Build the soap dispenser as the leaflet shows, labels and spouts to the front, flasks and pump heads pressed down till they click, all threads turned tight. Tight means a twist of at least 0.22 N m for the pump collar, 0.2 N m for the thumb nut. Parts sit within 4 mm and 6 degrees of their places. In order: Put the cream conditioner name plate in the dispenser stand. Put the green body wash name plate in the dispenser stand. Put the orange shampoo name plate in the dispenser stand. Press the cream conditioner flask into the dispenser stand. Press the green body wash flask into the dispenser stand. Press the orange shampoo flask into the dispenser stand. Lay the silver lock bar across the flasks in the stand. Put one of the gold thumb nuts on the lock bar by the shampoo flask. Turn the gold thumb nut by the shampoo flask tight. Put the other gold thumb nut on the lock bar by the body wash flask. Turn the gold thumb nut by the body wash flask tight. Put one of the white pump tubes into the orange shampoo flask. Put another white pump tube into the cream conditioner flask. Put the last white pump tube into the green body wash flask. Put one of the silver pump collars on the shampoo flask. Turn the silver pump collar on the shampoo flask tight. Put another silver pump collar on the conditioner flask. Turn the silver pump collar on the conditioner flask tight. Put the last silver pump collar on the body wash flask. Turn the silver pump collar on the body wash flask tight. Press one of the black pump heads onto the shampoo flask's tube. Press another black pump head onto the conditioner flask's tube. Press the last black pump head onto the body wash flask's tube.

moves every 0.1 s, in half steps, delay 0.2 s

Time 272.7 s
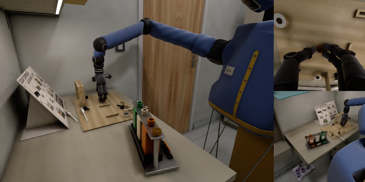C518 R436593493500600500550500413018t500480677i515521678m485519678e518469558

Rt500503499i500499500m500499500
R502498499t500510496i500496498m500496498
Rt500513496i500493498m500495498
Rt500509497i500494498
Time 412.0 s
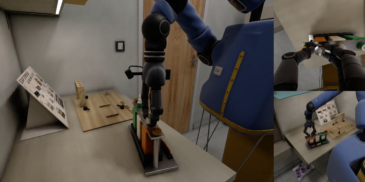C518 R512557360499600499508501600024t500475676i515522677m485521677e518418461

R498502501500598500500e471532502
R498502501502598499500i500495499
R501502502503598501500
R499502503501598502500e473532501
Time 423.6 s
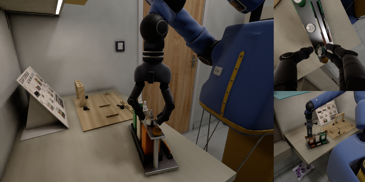C518 R511557360501600500600499498037t500470676i515529678m485529678e510426463

R503498496500400500500e527472488
R503498496500400500500
R504496498500398500500
R504496498500398500500e534472487
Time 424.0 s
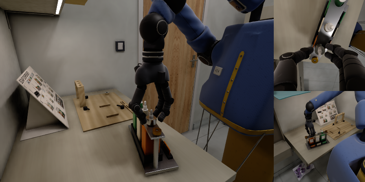C518 R511557360501600500574499567037t500470676i515529678m485529678e517420460

R504498498500398500500
R505498497498398501500
R505498497498398501500e537472485
R504498500501396502500
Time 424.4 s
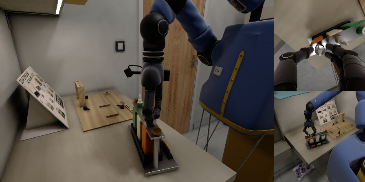C518 R512557359501600500507500600037t500470676i515529678m485529678e524413457

R505498502501396502500
R504498500500398500500
R503500501500398500500e537478480
R503502501500398500500
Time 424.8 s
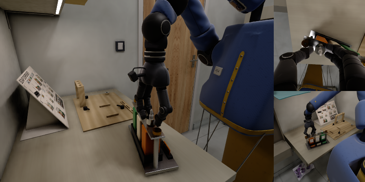C518 R512557360500600500435500576037t500470676i515529678m485529678e534407453

R504500500500398500500
R503500501500398500500e541482476
R501500502500400500500
R503498501500432500500
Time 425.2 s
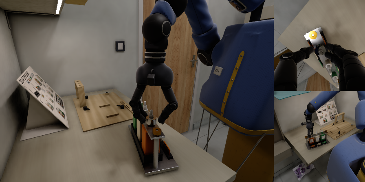C518 R512558360500600500400500508037t500470676i515529678m485529678e543402448

hold
R500498500500496500500
hold
Rt500502500i500497500m500498500
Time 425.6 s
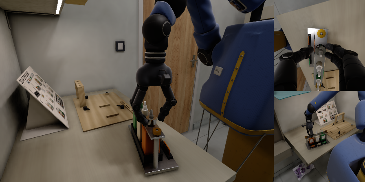C518 R512558360500600500402500478037t500470676i515529678m485529678e547401446

R504498498500502500500t500504500i500494500m500495500
R504498498500504500500t500504500e481510508
R502498499500506500500t500504500i500494499m500495500e471514513
R500498500500508500500t500504500i500499499m500501500e471514513
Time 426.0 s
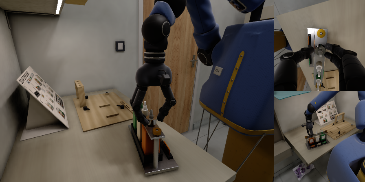C518 R512558360500600500402500479030t500473676i515525679m485526678e546401446

R503498501500516500500t500504499i500495499m500496499e475512509
R504498500501524502500t500513495i500489496m500490496
R504498498501542502500t500520491i500482494m500483494
R503498496500562500500t500522491i500480493m500483494
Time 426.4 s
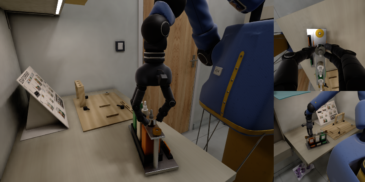C518 R512558360500600500400500491025t500476676i515524678m485523678e541403449

R501498497500582500500t500523490i500478492m500482493
R501498497500594500500
R501498497500600500500i500480492m500483494e458528518
R501498497500600500500t500522490m500484494
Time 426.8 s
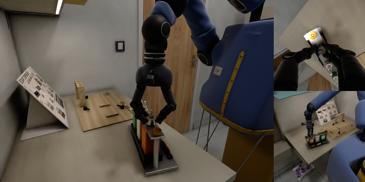C518 R512558360500600500412500547023t500477675i515522678m485522677e533408453

R501498497500600500500e460528515
R499498498500600500500
R500498500500600500500
R500498500500602500500e462532514
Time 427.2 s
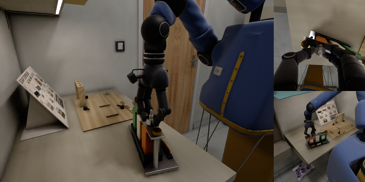C518 R512558359500600500468500595023t500477675i515522678m485521677e525413456

R500498500500602500500
R500498500500600500500
R500498500500600500500e464534510
R500498500500600500500
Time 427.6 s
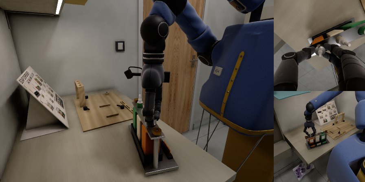C518 R511558359500600500542500591023t500477675i515522677m485521677e516420460

R501498502500602500500e469532510
R501498502499602498500
R501498502500600500500e471534509
R501498502500598500500
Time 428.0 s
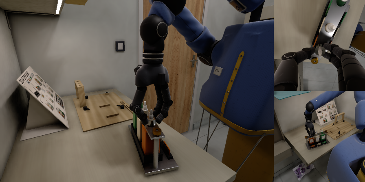C518 R511558360500600500593500536022t500477675i515522677m485521677e510427463

R503498501500598500500e474530507
R504498503500596500500
R504498503500596500500t500523490m500483494
R503498501500596500500e478532505
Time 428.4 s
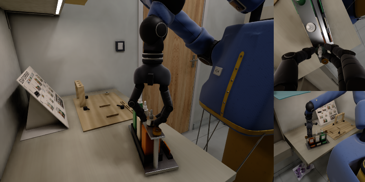C518 R511559360500600500593500464022t500477675i515522677m485522677e504434465

R504498500500596500500
R505498502500580500500e489514501
R504498500500554500500e502496499
R504498500500534500500
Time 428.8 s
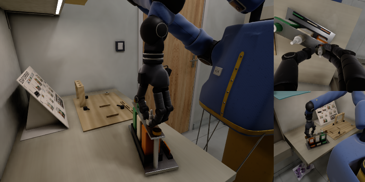C518 R511559361500600499550500413022t500477675i515522677m485522677e500439466

R504498500500528500500
R503498501500526500500
R504498500500526500500
R504498500500526500500e496506497
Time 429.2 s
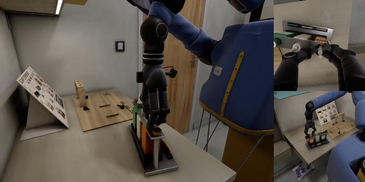C518 R511559361500600499527499404022t500477675i515523677m485522677e500440466

R504498498500528500500
R504498500500528500500
R504498500500526500500t500520492i500482494m500485495
R504498498500526500500t500515494i500485495m500488496
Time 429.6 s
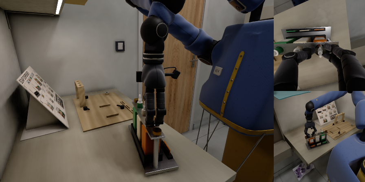C518 R511559361500600499507499400022t500477675i515522677m485522677e499441466

R504498498500528500500t500518493i500483494m500486495
R504498498501528502500t500521491i500481493m500484494
R504498498501528502500t500522490i500480492m500483493e498504496
R504498498500528500500i500480493e504494498
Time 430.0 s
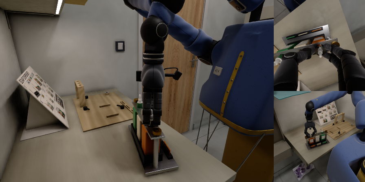C518 R512559361500600499486499401023t500477675i515522677m485522677e498443466

R504498500500528500500t500522491e506490499
R502498499500524500500t500522490m500482493
R502498499500516500500
R502498499500512500500
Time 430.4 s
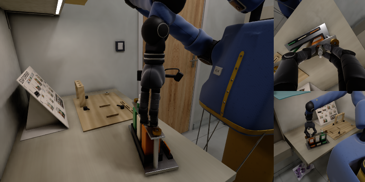C518 R512559361500600500468499405022t500478675i515521677m485523677e498442466

R502498499500498500500
hold
hold
hold
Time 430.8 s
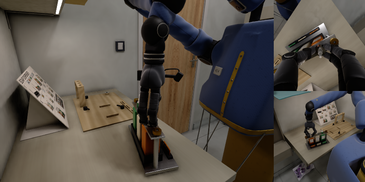C518 R512559361500600499467499406022t500478675i515522677m485522677e498442466

hold
Rt500516494i500486495m500486495
R502496499t500505499i500496499m500496499
R502492499t500499500i500501500m500501500
R502486499t500498500i500502500m500502500
R502474499t500497500i500503500m500503500
R504462498t500496500i500504500m500504500
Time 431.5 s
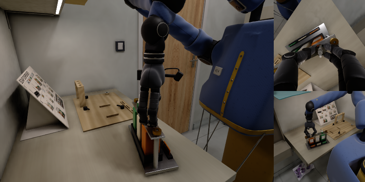C518 R512558361500600499467499406027t500475676i515524678m485525678e498442466

R504450500t500491500i500510500m500509500e517472507
R502442504t500491500e533448512
R492448520500496500500t500493501m500506500e539438527
R482462543500490500500i500503500e525456548
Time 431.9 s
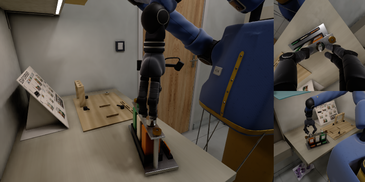C518 R512548361500600499466499406042t500468676i515532678m485532678e503434469

R469476573500486500500e505480577
R457488598502482499500e496494598
R452498610502478499500e494500608
R451506612500478500500e496504607
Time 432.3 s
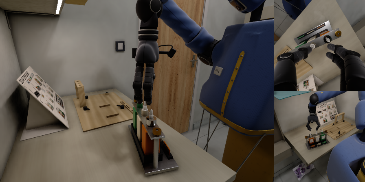C518 R505542376500600499476499403048t500464677i515534678m485534678e506427484

R455510610501480502500e500506602
R455514610503480501500e504510600
R454516609503478501500e505514595
R451516608503478501500e508516596
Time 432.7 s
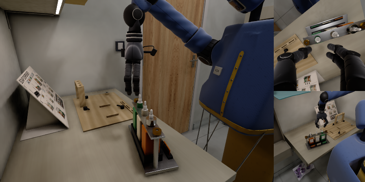C518 R494545401500600499492499400048t500464677i515534678m485534678e507429508

R454518609503480501500e510518595
R454522609503480501500e511522592
R454522609501478502500e516522589
R452524610501478502500e518524588
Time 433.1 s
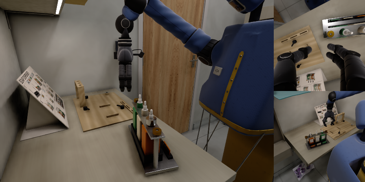C518 R484549425500600499508499400048t500464677i515535678m485534678e509432529

R454524609503480501500e519526583
R453524607503480501500e518528576
R454524604501480502500e514542581
R453524607501478502500
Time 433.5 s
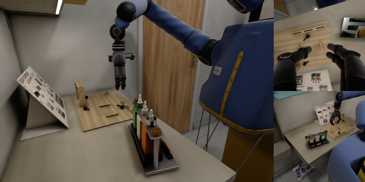C518 R473555449501600499525499403048t500464677i515535678m485534678e514438548

R452528610503478501500
R453528607504480503500
R455528606502480504500e525530559
R455528606501480502500e525528555
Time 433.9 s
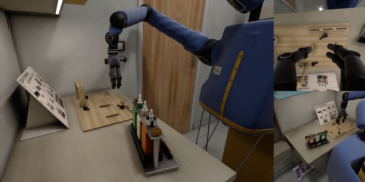C518 R462562473501600499540499408048t500464677i515535678m485534678e518447565

R455528606503480501500e522530550
R453532607504478503500e519532544
R453534607502478504500e517532541
R452534605502478504500
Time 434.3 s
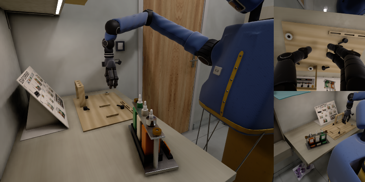C518 R452569497501600499554499416048t500464677i515535678m485534678e524453576

R454540604504480503500e506546537
R459542597504480503500e504550532
R469540573503484501500e501548527
R481532544501492502500e495550521
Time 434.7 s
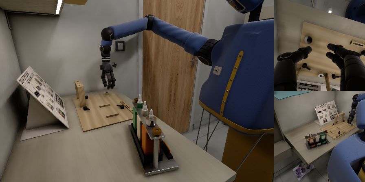C518 R442578520500600499567499426048t500464677i515535678m485534678e527462584

R489522517502496504500e493536513
R498516505
hold
hold
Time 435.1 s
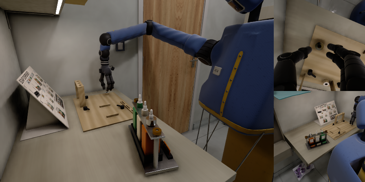C518 R439585526500600499571500429048t500464677i515535678m485534678e526468587

hold
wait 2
R501496497
hold
R502496499
